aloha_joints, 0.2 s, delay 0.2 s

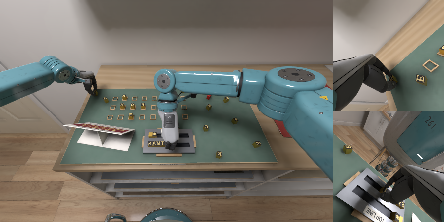R joints 85 8 -98 78 115 -90 -111, 371 -16 49, 1 1 -100, -100 2 -1, 9, tips 15 28 125, 16 61 126, 6 44 64. L joints 80 47 -88 70 62 -44 35, 645 343 41, 0 0 -100, -100 -1 0, 7, tips 15 -30 124, 16 -60 126, 6 -44 74. Torso joints 310. Base. Head 0 52. Camera 143 0 519, 62 0 -78, 0 -100 0
[1.401, 0.815, -1.534, 1.218, 1.083, -0.767, 0.609, 0.07, 0.015, -0.030, 0.124, 0.016, -0.060, 0.126, 0.006, -0.044, 0.074, 1.489, 0.139, -1.702, 1.355, 2.009, -1.579, -1.934, 0.10, 0.015, 0.028, 0.125, 0.016, 0.061, 0.126, 0.006, 0.044, 0.064, 0.310, 0.000, 0.000, 0.000, -0.002, 0.900]

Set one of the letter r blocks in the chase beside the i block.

[1.402, 0.815, -1.534, 1.220, 1.081, -0.770, 0.611, 0.00, 0.016, -0.037, 0.123, 0.017, -0.051, 0.124, 0.006, -0.044, 0.071, 1.532, 0.239, -1.654, 1.473, 2.045, -1.580, -1.831, 0.20, 0.015, 0.023, 0.125, 0.015, 0.070, 0.126, 0.006, 0.043, 0.072, 0.310, 0.000, 0.000, 0.000, -0.005, 0.900]
